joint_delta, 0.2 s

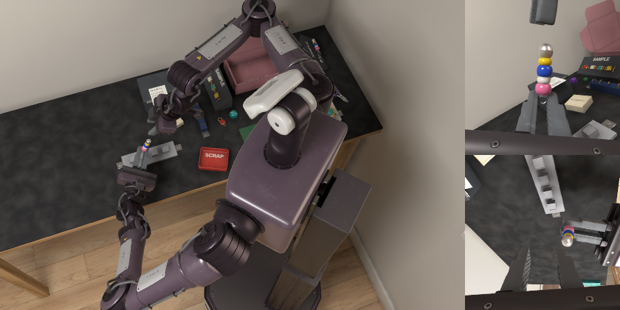R joints 88 38 -91 119 -72 -29 126, 490 -57 242, 48 18 -86, -60 78 -16, 30. L joints 42 43 -93 87 25 29 -151, 505 -3 149, 41 -91 3, -81 -38 -45, 10. Torso joints 859. Base. Camera -70 465 1521, 21 -39 -90, -87 -50 2

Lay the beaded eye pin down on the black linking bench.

R508515492510509496407500 L500500500500500500500490 B500500500
